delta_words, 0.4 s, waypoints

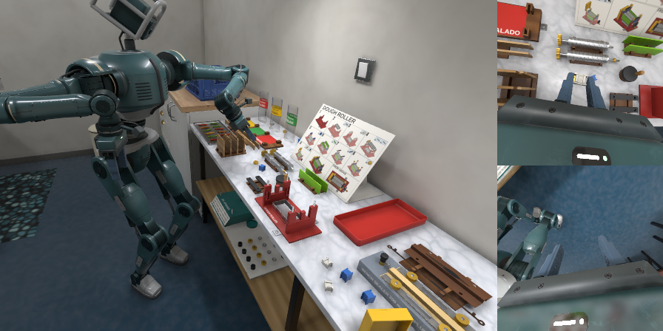R -378 418 713, 1 100 1, 12 1 -99, 66. L 34 449 1101, 59 79 18, 30 0 -95, 24. Base. Camera 597, 2 48 88, 100 -4 0

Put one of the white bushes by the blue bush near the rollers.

R right 0 L left 5 down 57 near 59 tipaway 0 close 24 B500500500
